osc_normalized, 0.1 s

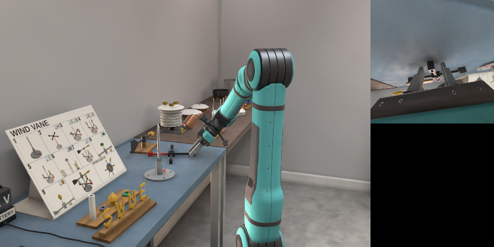R 475 -300 819, 58 33 -74, -49 87 0, 40. Camera -247 1070 1340, 47 -85 -24, -88 -48 -1

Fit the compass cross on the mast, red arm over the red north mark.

[-0.002, -0.002, -0.001, 0.000, 0.000, 0.000, 0.27]
